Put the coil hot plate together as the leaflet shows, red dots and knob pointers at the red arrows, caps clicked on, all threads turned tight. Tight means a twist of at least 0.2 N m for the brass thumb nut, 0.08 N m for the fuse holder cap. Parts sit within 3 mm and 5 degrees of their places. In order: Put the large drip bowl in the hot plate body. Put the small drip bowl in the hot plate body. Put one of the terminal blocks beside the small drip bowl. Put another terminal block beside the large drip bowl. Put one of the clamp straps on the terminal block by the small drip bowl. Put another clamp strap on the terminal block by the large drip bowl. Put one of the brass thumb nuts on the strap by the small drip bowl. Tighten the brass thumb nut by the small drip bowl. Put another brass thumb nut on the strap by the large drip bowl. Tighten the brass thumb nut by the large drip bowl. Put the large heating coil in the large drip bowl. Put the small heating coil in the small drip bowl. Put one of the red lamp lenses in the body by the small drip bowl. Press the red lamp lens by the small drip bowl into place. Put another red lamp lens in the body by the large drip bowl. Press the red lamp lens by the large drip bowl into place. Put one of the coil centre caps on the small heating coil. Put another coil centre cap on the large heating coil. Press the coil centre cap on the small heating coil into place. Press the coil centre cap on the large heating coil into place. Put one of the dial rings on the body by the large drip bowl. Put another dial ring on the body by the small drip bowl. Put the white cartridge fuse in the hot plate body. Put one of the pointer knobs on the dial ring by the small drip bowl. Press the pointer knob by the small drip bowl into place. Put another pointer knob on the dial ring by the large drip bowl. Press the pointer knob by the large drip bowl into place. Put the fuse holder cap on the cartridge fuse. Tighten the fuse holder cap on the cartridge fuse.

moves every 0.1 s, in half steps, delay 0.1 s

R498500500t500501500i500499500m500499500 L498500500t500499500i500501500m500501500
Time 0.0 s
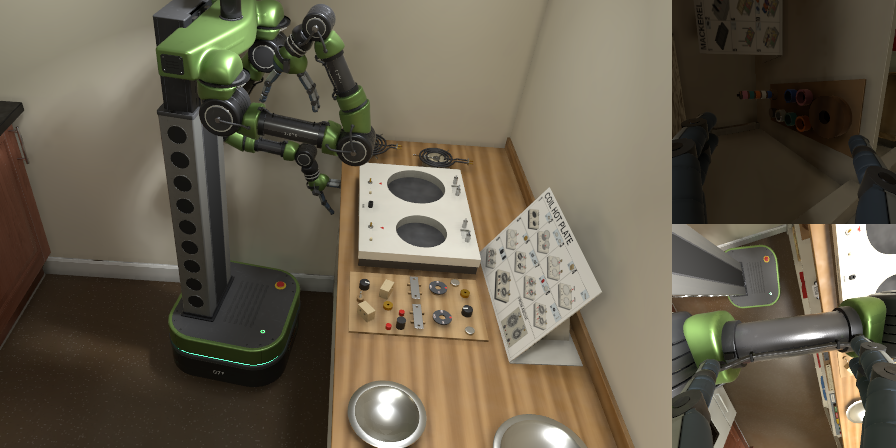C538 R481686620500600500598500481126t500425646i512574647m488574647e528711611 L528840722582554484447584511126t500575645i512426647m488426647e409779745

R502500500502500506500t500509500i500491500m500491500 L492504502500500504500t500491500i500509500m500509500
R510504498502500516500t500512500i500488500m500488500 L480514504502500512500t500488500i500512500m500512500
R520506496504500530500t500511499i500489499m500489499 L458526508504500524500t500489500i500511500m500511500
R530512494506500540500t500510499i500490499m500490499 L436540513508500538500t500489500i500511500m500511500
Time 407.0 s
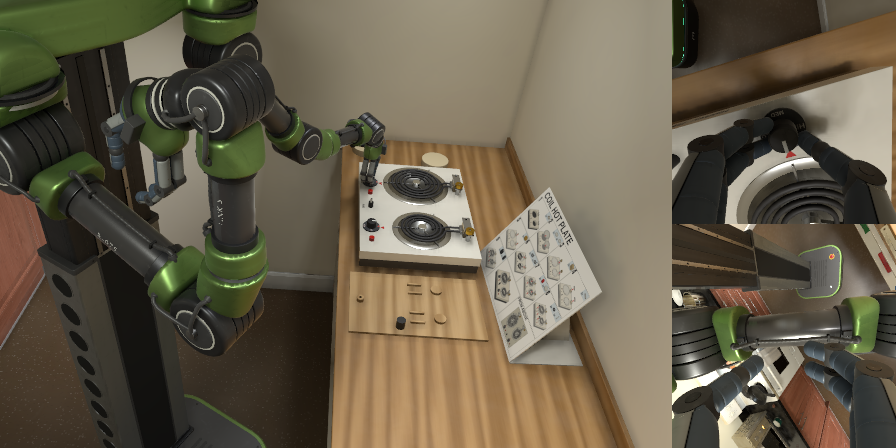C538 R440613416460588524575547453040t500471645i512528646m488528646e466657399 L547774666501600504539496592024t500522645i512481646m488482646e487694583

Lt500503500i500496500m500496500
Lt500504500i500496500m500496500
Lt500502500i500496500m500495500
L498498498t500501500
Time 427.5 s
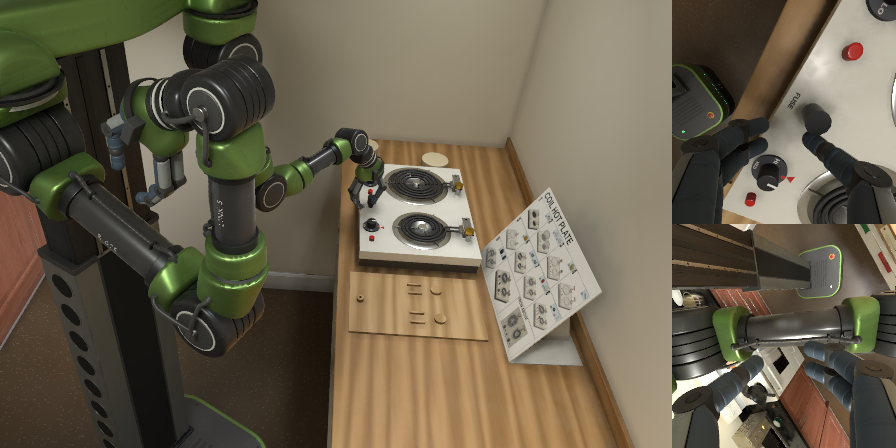C538 R440613415460588524575547453040t500471645i512528646m488528646e466657399 L538770624500600499592501539031t500525645i512477646m488477647e464713553

L485500564t500501500
L523500556
L546500534
L548498510
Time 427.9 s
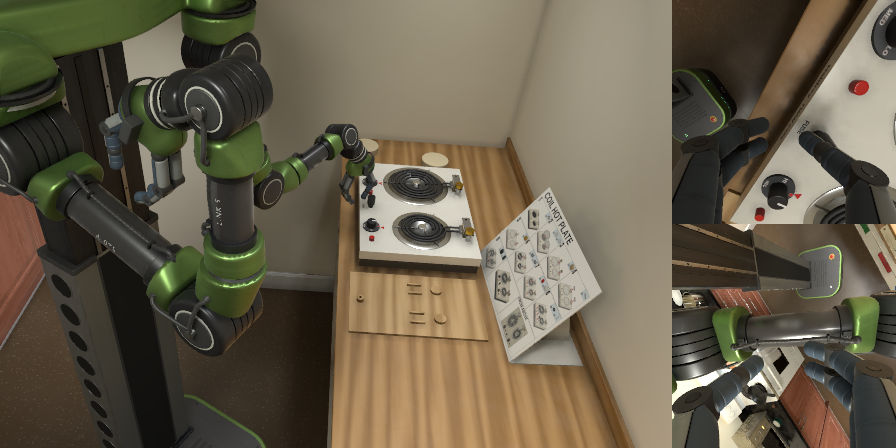C538 R440613416460588524575547453040t500471645i512528646m488528646e466657399 L535770632500600499592501539030t500524645i512477646m488477647e466711558

L542498490
L534498476t500503501
L522498462
L510498456
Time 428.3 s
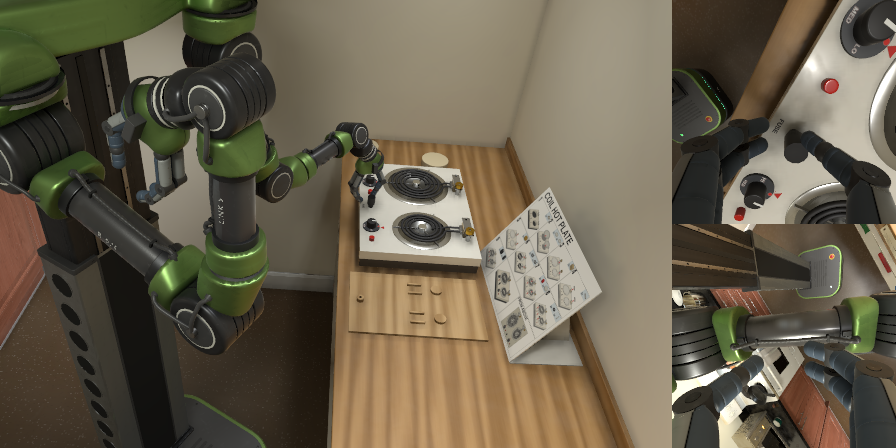C538 R440613416460588524575547453040t500471645i512528646m488528646e466657399 L542770634500600499592501539033t500526646i512477646m488477647e470710561

L494498454t500497500
L482498458
L482500470t500494499
L486500482
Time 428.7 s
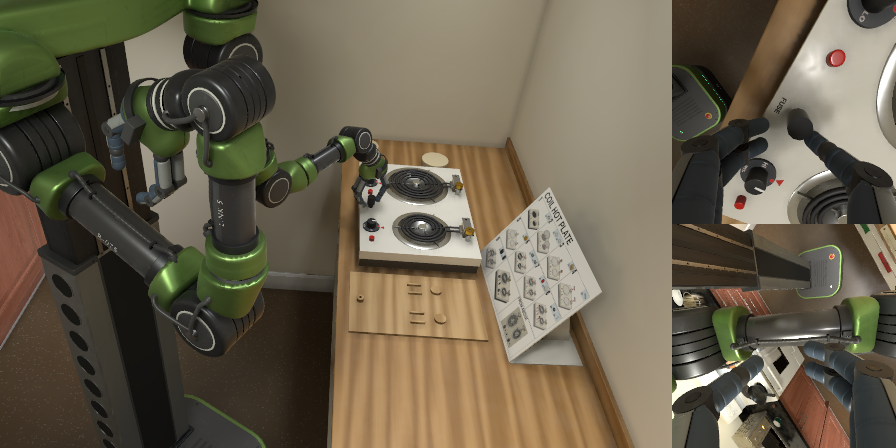C538 R440613415460588524575547453040t500471645i512528646m488528646e466657399 L543770627500600499592501539035t500529647i512477646m488477647e468711557

Lt500494499
Lt500496499
Lt500497499
hold
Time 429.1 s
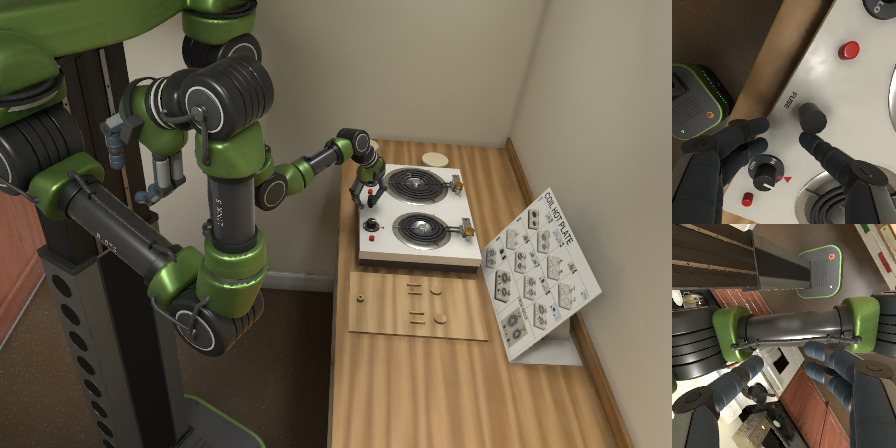C538 R440613416460588524575547453040t500471645i512528646m488528646e466657399 L542770625500600499592501539030t500523646i512477646m488477647e467712555

L484498494
L460498486
L444498503t500501500
L440498537
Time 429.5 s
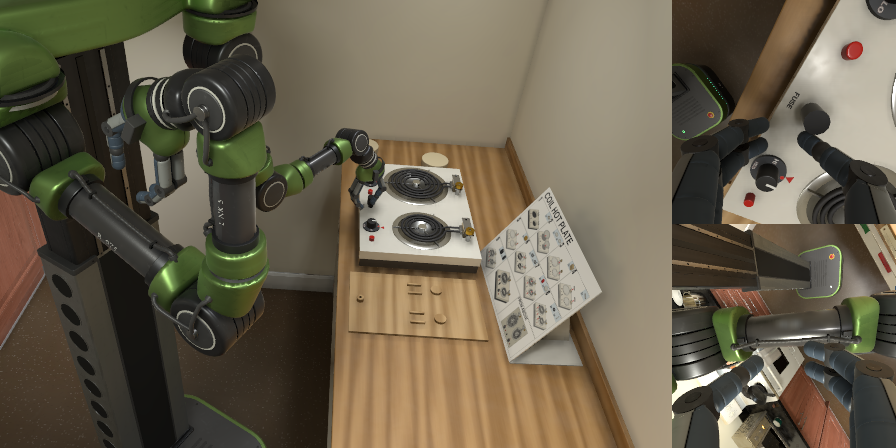C538 R440613416460588524575547453040t500471645i512528646m488528646e466657399 L540770624500600499592501539028t500522645i512477646m488477647e466712554

L465498560t500502501
L505500562
L536500546
L550500524t500501500
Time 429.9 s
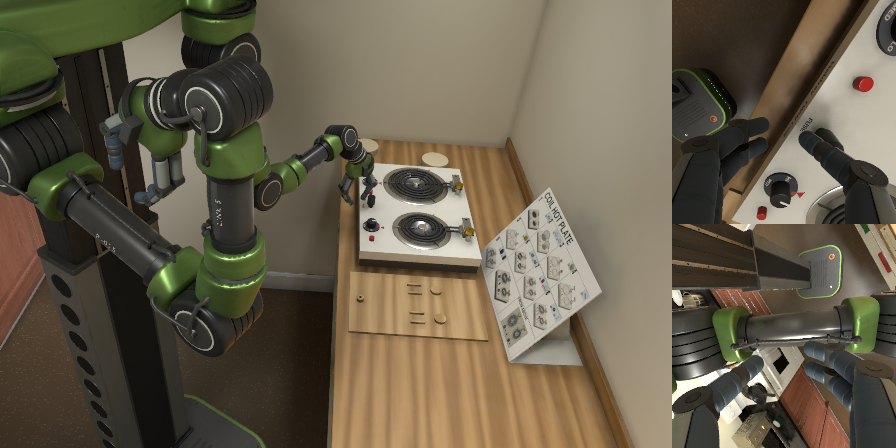C538 R440613415460588524575547453040t500471645i512528646m488528646e466657399 L535770632500600499592501539030t500524646i512477646m488477647e467711559

L548498502
L540498482
L528498468t500503500
L516498458t500501500
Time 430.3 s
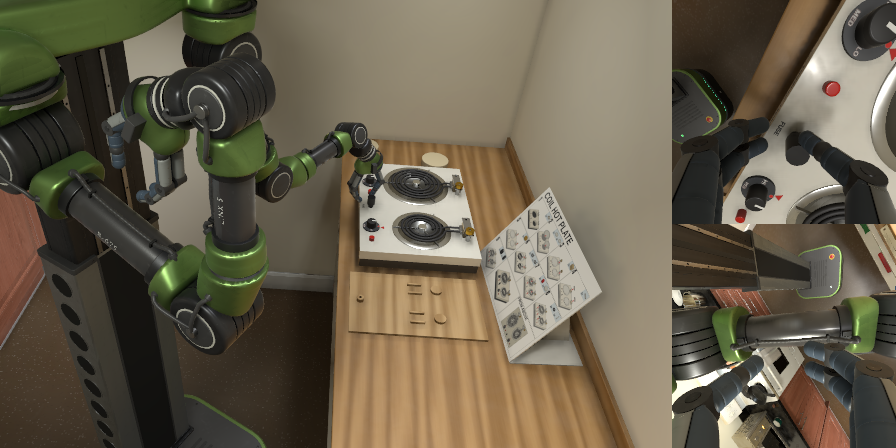C538 R440613416460588524575547453040t500471645i512528646m488528646e466657399 L542770634499600499592501539032t500526646i512477646m488477647e470710561

L502498454
L488498456t500497499
L490498464t500496499
L508500478t500494499
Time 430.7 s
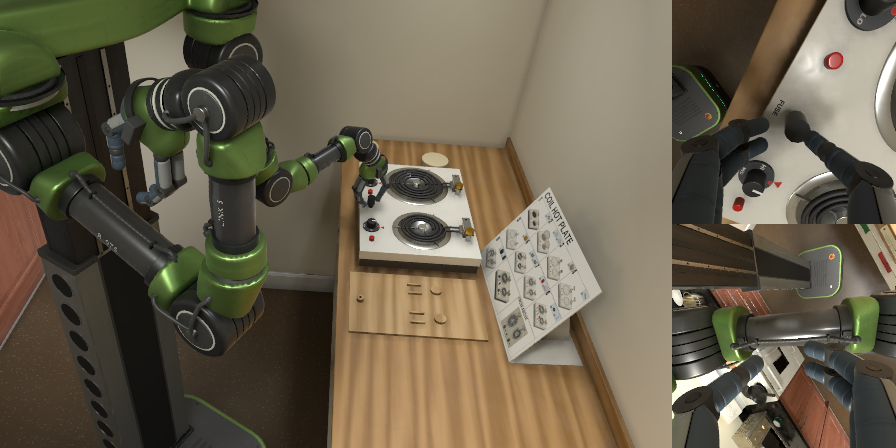C538 R440613415460588524575547453040t500471645i512528646m488528646e466657399 L543770627500600499592501539035t500529646i512477646m488477647e468711557

L518500504t500494499
L518504538t500498500
L508504550
Lt500501500
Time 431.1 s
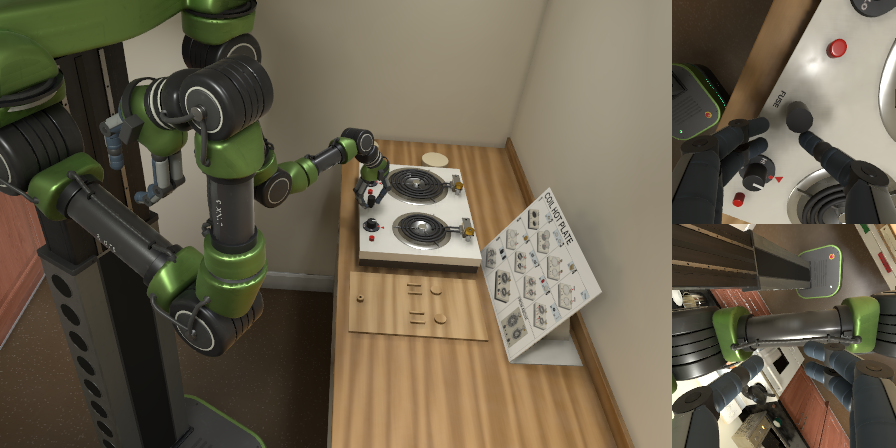C538 R440613415460588524575547453040t500471645i512528646m488528646e466657399 L546771628499600499592501539030t500524645i512477646m488477647e471710560

hold
hold
L496496500
hold
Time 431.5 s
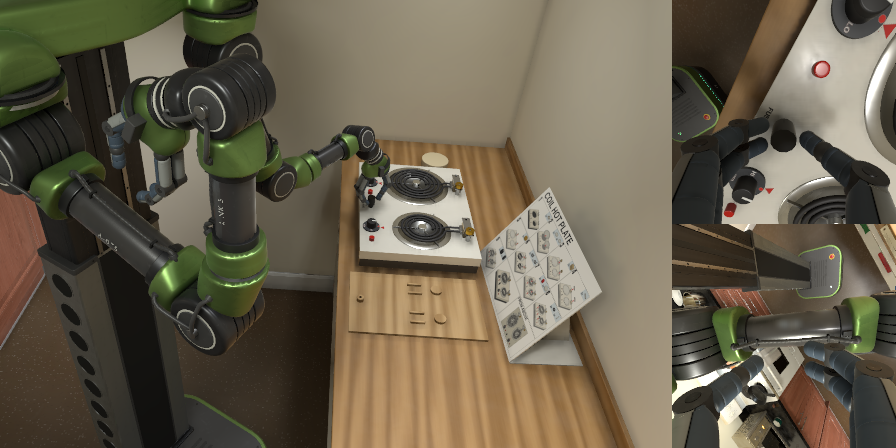C538 R440613416460588524575547453040t500471645i512528646m488528646e466657399 L546771632500600499592501539031t500524645i512477646m488477647e472709562

L496498500
L490494496502500500500
L486490488
L484490478502500498500
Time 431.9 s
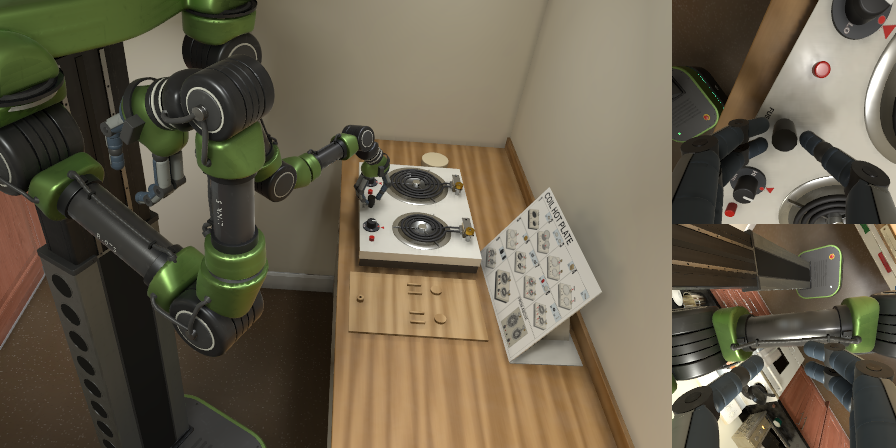C538 R440613416460588524575547453040t500471645i512528646m488528646e466657399 L546771632500600499592501539031t500524645i512477646m488477647e472709561

L484494468502500498500
L480496464
L478498466
L496498476t500495499
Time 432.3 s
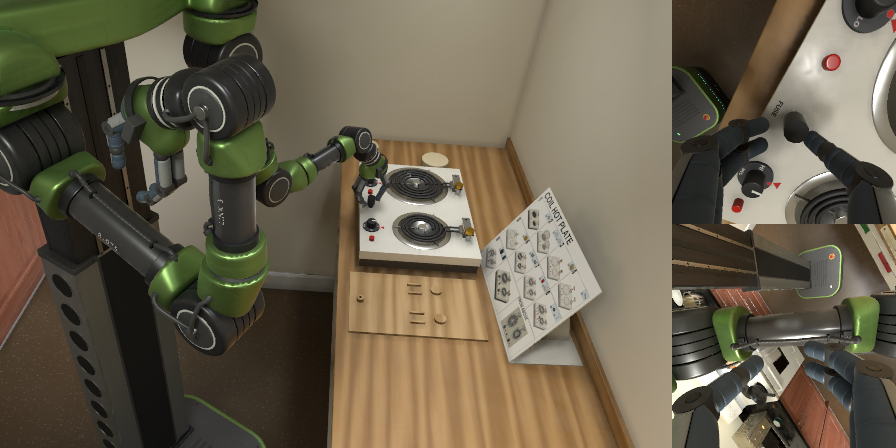C538 R440613416460588524575547453040t500471645i512528646m488528646e466657399 L544770627500600501592499539035t500529646i512477646m488477647e468711556

L518500494t500493499
L524500524
L516502550t500498500
L506502548t500501500
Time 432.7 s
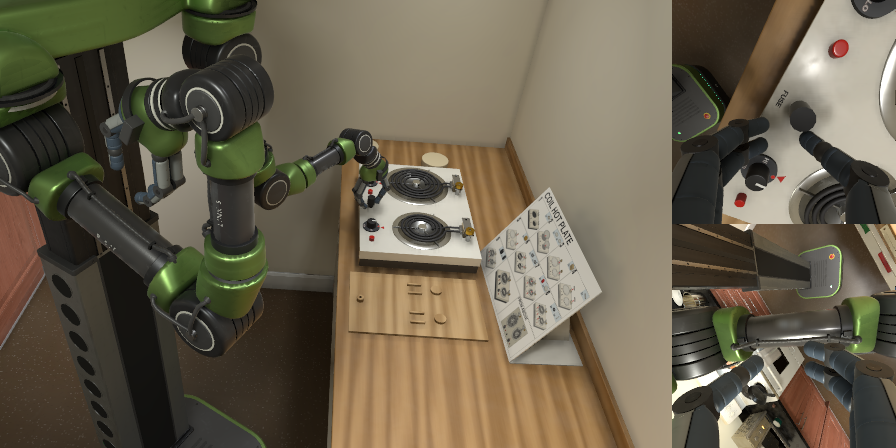C538 R440613415460588524575547453040t500471645i512528646m488528646e466657399 L545770627500600501592500539029t500523645i512477646m488477647e470710559

hold
hold
hold
hold
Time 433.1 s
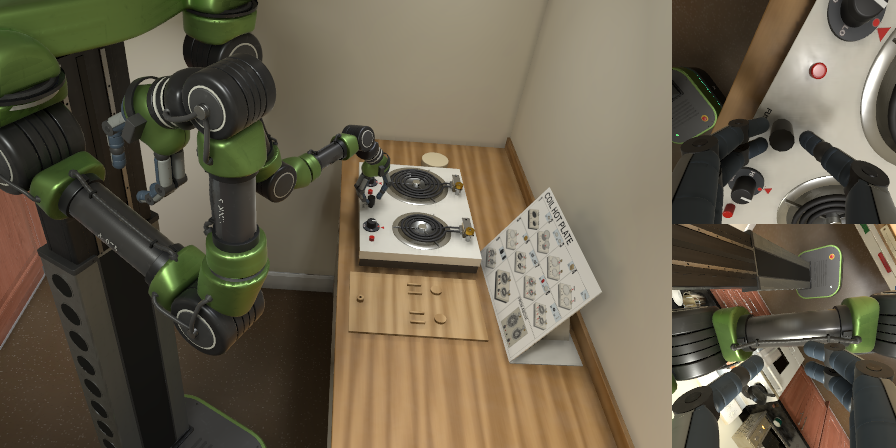C538 R440613416460588524575547453040t500471645i512528646m488528646e466657399 L546771632500600500592500539030t500524645i512477646m488477647e472709561

hold
L496500500t500495500i500504501m500506500
hold
Lt500495500i500504500m500506500
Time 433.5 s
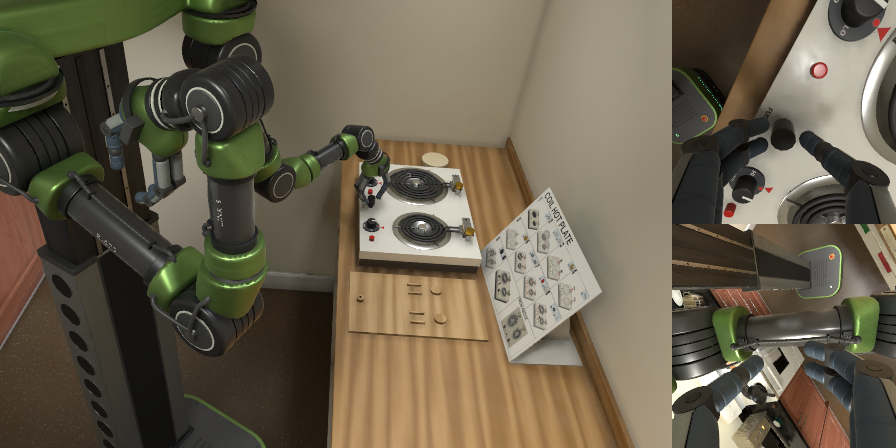C538 R440613415460588524575547453040t500471645i512528646m488528646e466657399 L546770632500600500592500539026t500522645i512479647m488479647e472709561

Lt500495500i500506500m500506500
Lt500495500i500506500m500506500
Lt500501500i500505500m500501499
Lt500499500i500501500m500503499
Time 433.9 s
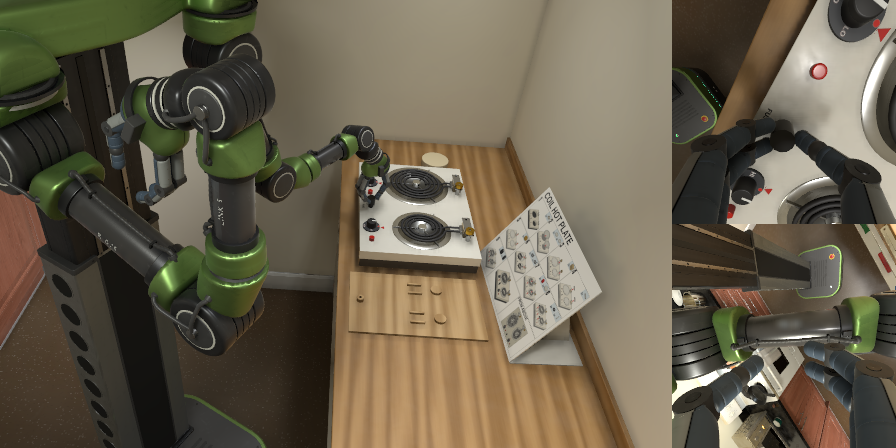C538 R440613416460588524575547453040t500471645i512528646m488528646e466657399 L546771632500600500592500539018t500519646i512484647m488483648e472709561

Lt500493498i500504499m500506498
Lt500487495i500507497m500510497
Lt500485494i500510496m500512496
L498498498500520500500
L498496498500558500500
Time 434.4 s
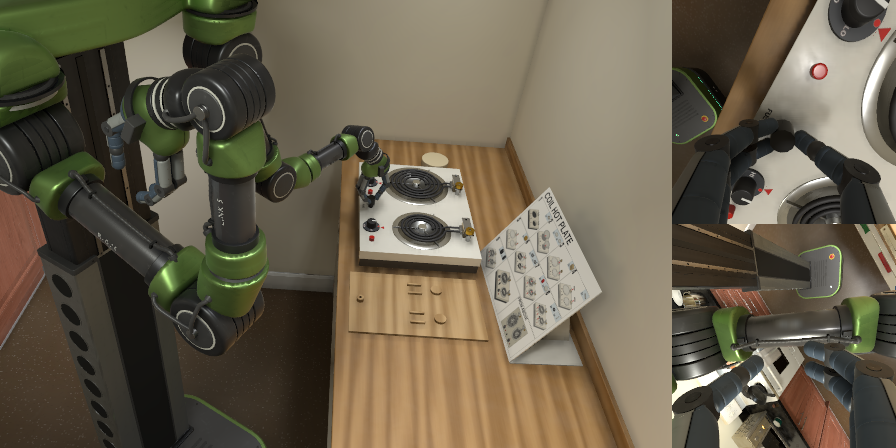C538 R440613416460588524575547453040t500471645i512528646m488528646e466657399 L546771632500600500592500539015t500517645i512486646m488484647e472709561

L498496498500594500500
L498496498500616500500
L498496498500624500500
L498496496500628498500
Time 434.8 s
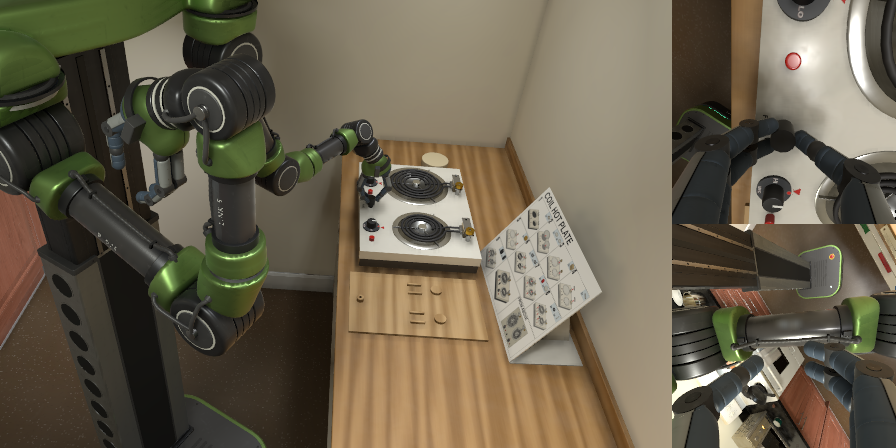C538 R440613416460588524575547453040t500471645i512528646m488528646e466657399 L546771632499600501599501484015t500517645i512486646m488485647e475706568

L498496496500628498500
L498496496498628498500
L498496496498628500500
L496496496498628500500
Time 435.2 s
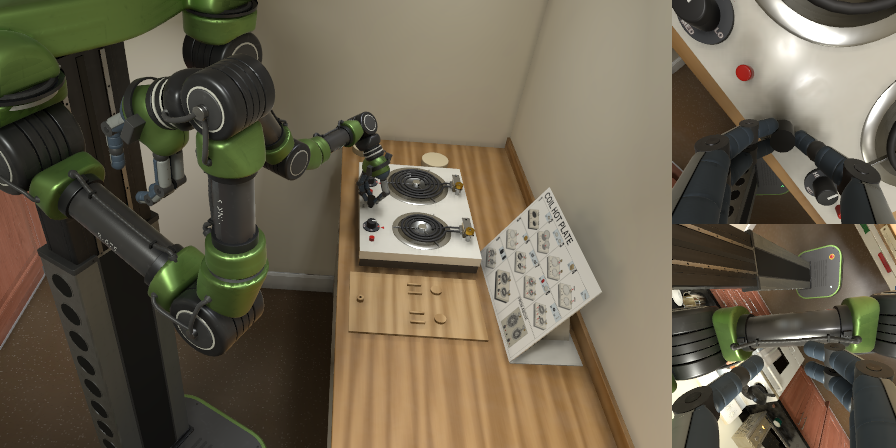C538 R440613416460588524575547453040t500471645i512528646m488528646e466657399 L546771632500600501565501424015t500517645i512486646m488485647e482700578

L496496496498628500500
L496496496498628500500
L496494496498628502500
L496494498498626502500
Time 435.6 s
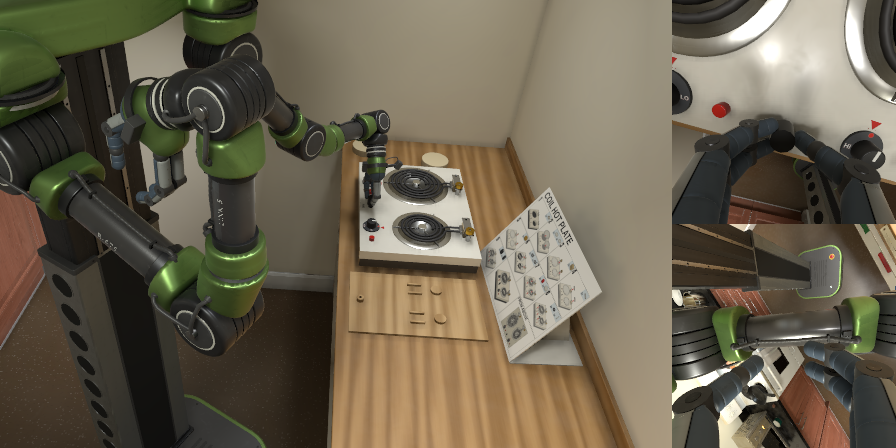C538 R440613416460588524575547453040t500471645i512528646m488528646e466657399 L546771632500600501501501400015t500517645i512486646m488485647e491690586

L496494496498606502500
L496494498498570500500
hold
hold
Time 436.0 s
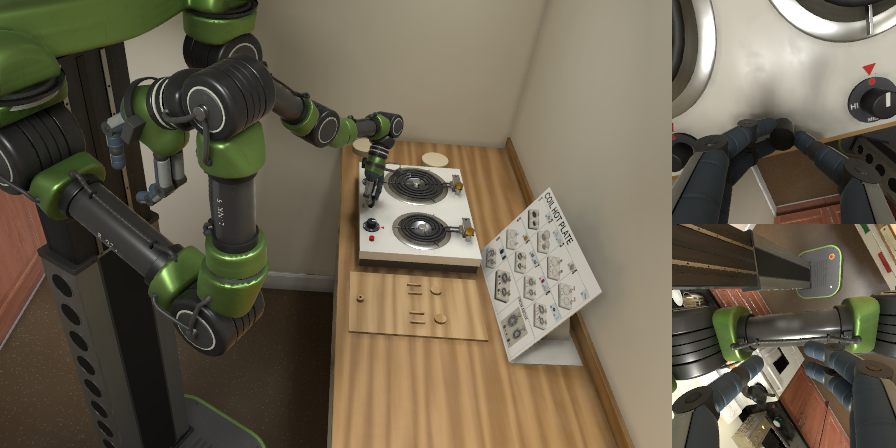C538 R440613416460588524575547453040t500471645i512528646m488528646e466657399 L545771632500600500456500410015t500517645i512484647m488486647e498684588

Li500512495m500509496
hold
Lt500491497i500509497m500507498
Lt500497499i500503499m500503499
Lt500501500i500499500m500499500
Lt500502500i500498500m500498500
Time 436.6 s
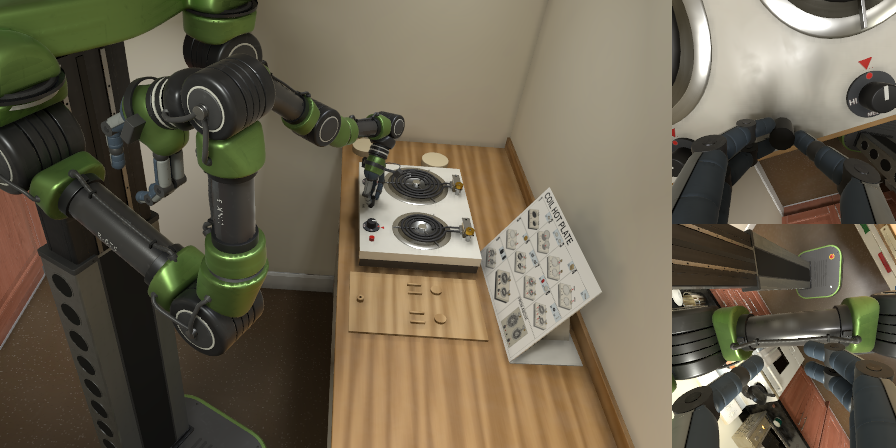C538 R440613416460588524575547453040t500471645i512528646m488528646e466657399 L545771632499600500454500411018t500518645i512482647m488485647e498684588

Lt500503500i500498500m500497500
Lt500504500i500497500m500497500
Lt500506500i500495500m500493499
Lt500504500m500493499
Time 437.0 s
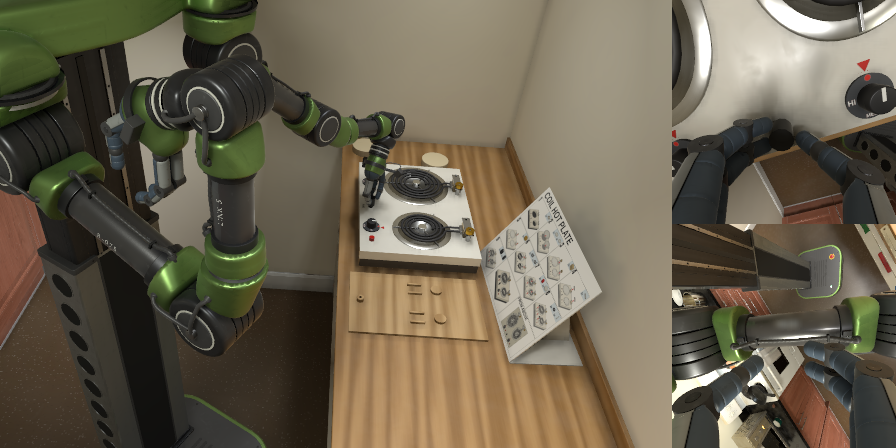C538 R440613415460588524575547453040t500471645i512528646m488528646e466657399 L546771631500600500454500411026t500522645i512479647m488480647e498684588

Lm500496499
Lm500499500
hold
L496498498
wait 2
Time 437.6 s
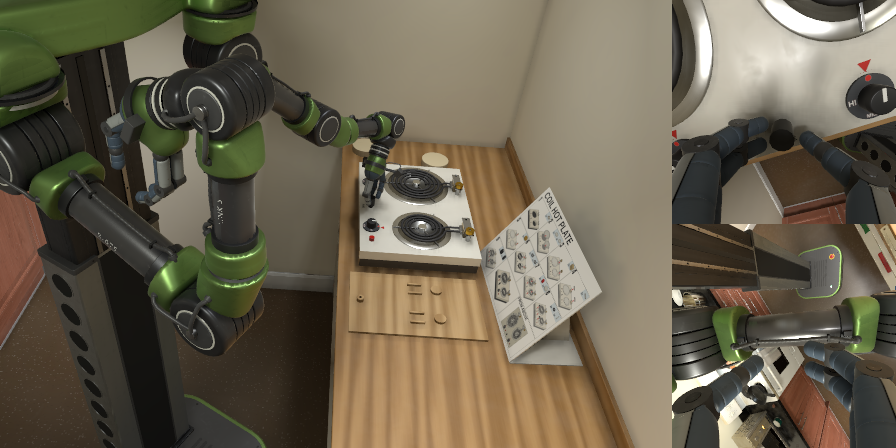C538 R440613416460588524575547453040t500471645i512528646m488528646e466657399 L546771631500600500454500411032t500524645i512476647m488476647e498684588

L498494498t500504500i500496499m500496500
L498492500502500498500t500510500i500491499m500491500
L498492500512498490500
L496492498522494482500
L492480494532490472500
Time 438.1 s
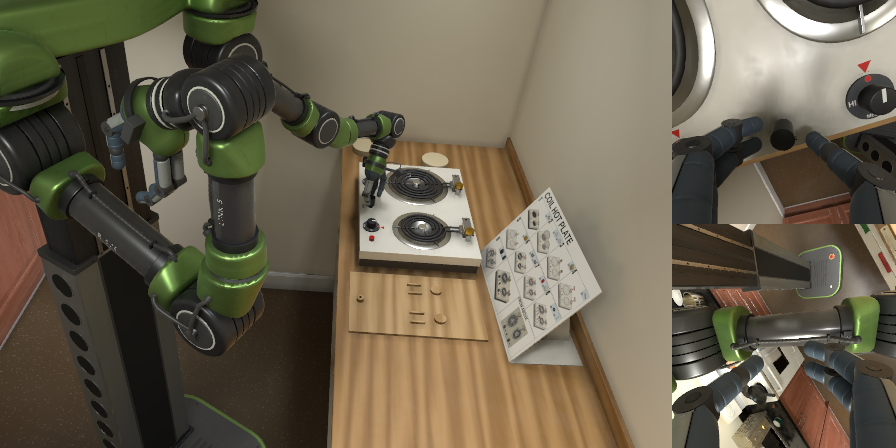C538 R440613416460588524575547453040t500471645i512528646m488528646e466657399 L546770632502600503455504411048t500533645i512469646m488468647e494689584

L484462492538488464500
L454442492544490464500
L420430495546494464500
L384428497546498472500
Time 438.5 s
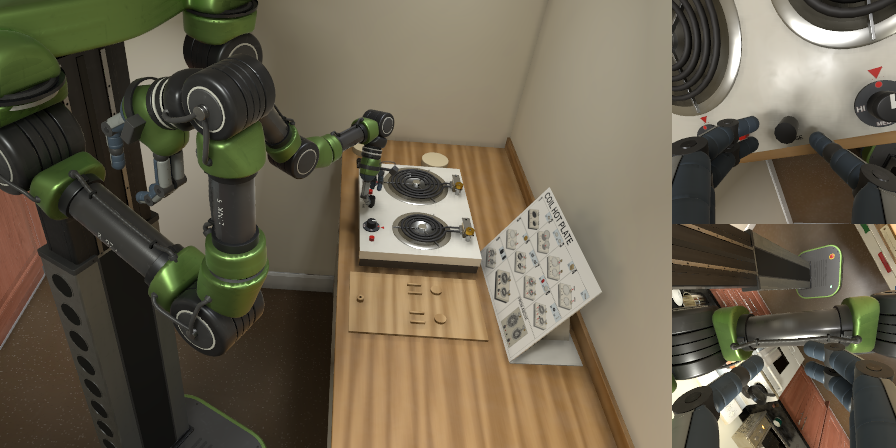C538 R440613416460588524575547453040t500471645i512528646m488528646e466657399 L543764631519595524463530412050t500534645i512467646m488467647e478705568

L358432499546504480500
L354444501548502480500
L366454501552498476500
L392466499548494478500
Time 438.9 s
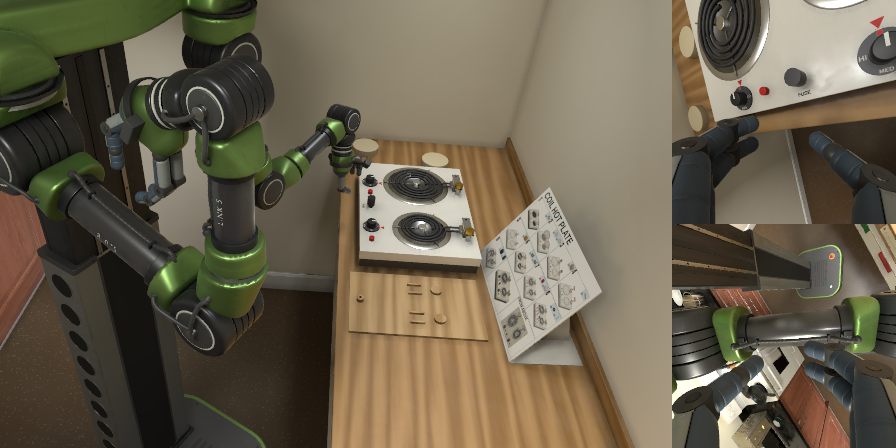C538 R440613416460588524575547453040t500471645i512528646m488528646e466657399 L523754632532583546468555423050t500534645i512467646m488467647e458714549

L420472499536492482500
L450482498522494490500
L474490500
hold
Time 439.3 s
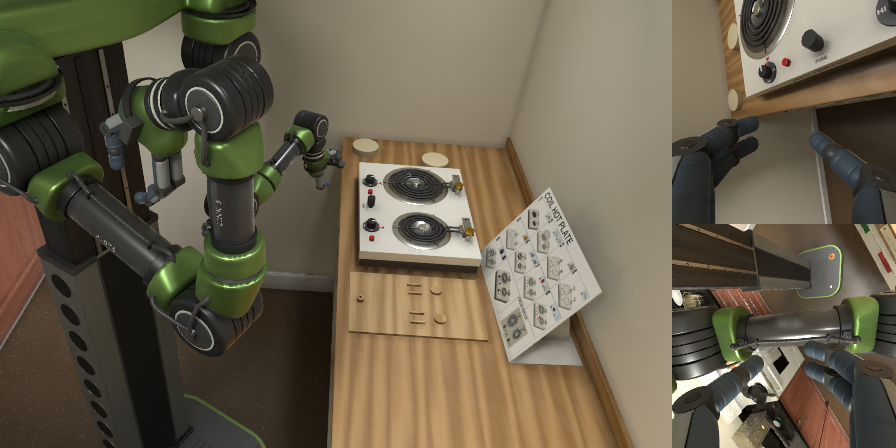C538 R440613415460588524575547453040t500471645i512528646m488528646e466657399 L511750632537570561477571434050t500534645i512467646m488467647e450715538

hold
hold
hold
hold
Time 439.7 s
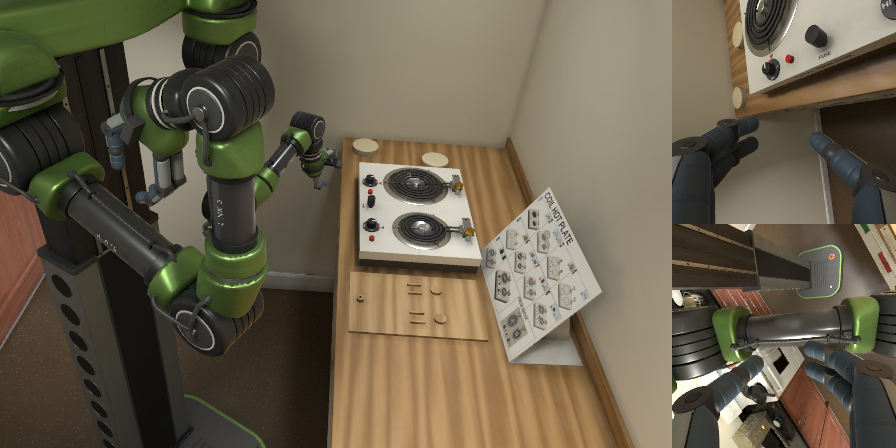C538 R440613416460588524575547453040t500471645i512528646m488528646e466657399 L511750632537568563477572435050t500534645i512467646m488467647e450715536

hold
hold
hold
hold
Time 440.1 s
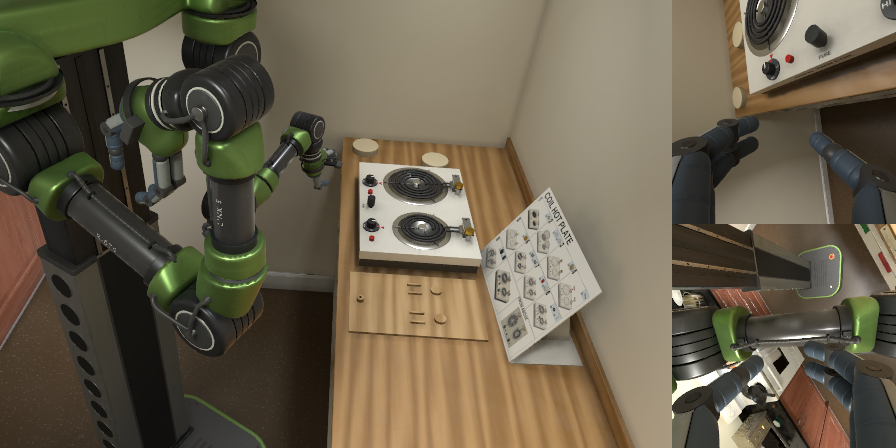C538 R440613415460588524575547453040t500471645i512528646m488528646e466657399 L510750632537568563477572435050t500534645i512467646m488467647e450715536

hold
hold
hold
hold
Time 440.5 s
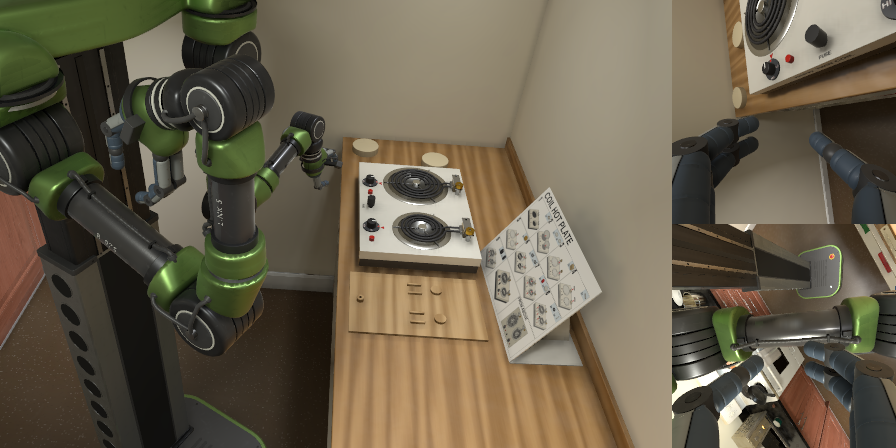C538 R440613415460588524575547453040t500471645i512528646m488528646e466657399 L510750632537568563477572435050t500534645i512467646m488467647e450715536

hold
hold
hold
hold
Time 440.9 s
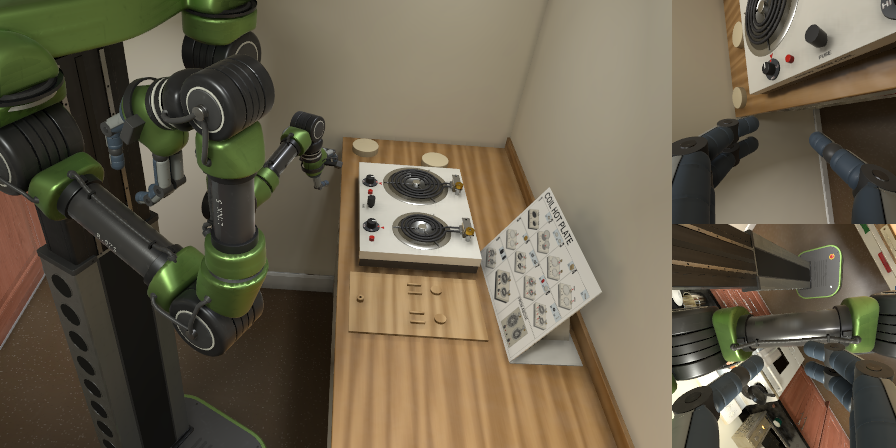C538 R440613415460588524575547453040t500471645i512528646m488528646e466657399 L510750632537568563477572435050t500534645i512467646m488467647e450715536

done
